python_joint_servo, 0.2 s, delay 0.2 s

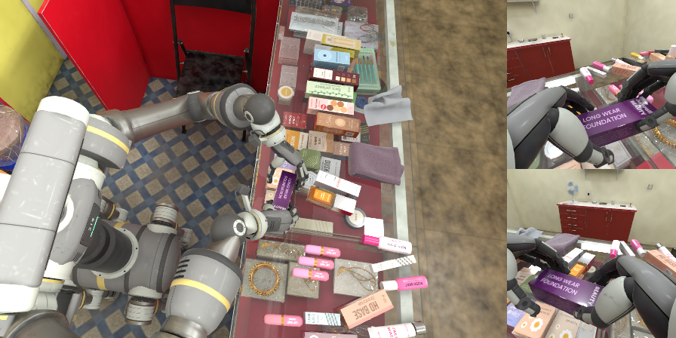R joints 137 17 -114 106 -118 43 -52, 621 124 106, 5 61 -79, 100 -9 0, 33, tips 14 17 104, 17 62 105, 3 62 105, -11 61 102, -23 59 92. L joints 65 45 -18 110 73 -83 46, 625 187 103, -5 -58 -81, -100 9 0, 61, tips 13 -2 105, 18 -76 105, 3 -76 105, -10 -77 102, -23 -78 90. Torso joints 204. Camera 561 -109 849, -2 40 -92, 99 14 3
right.servo_j([2.395, 0.301, -1.983, 1.852, -2.067, 0.744, -0.902])
right.gripper.move(0.033)
right.move_thumb(0.014, 0.017, 0.104)
right.move_index(0.017, 0.062, 0.105)
right.move_middle(0.003, 0.062, 0.105)
right.move_ring(-0.011, 0.061, 0.102)
right.move_little(-0.023, 0.059, 0.092)
left.servo_j([1.134, 0.790, -0.308, 1.914, 1.280, -1.457, 0.799])
left.gripper.move(0.061)
left.move_thumb(0.013, -0.002, 0.105)
left.move_index(0.018, -0.076, 0.105)
left.move_middle(0.003, -0.076, 0.105)
left.move_ring(-0.010, -0.077, 0.102)
left.move_little(-0.023, -0.078, 0.090)
torso.move(0.204)

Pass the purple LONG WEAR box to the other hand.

right.servo_j([2.394, 0.303, -1.983, 1.852, -2.068, 0.744, -0.900])
right.gripper.move(0.018)
right.move_thumb(0.013, 0.058, 0.085)
right.move_index(0.017, 0.037, 0.097)
right.move_middle(0.004, 0.050, 0.101)
right.move_ring(-0.011, 0.056, 0.101)
right.move_little(-0.023, 0.056, 0.092)
left.servo_j([1.146, 0.783, -0.315, 1.895, 1.290, -1.468, 0.791])
left.gripper.move(0.057)
left.move_thumb(0.013, -0.005, 0.105)
left.move_index(0.018, -0.071, 0.105)
left.move_middle(0.003, -0.073, 0.105)
left.move_ring(-0.010, -0.073, 0.102)
left.move_little(-0.023, -0.070, 0.091)
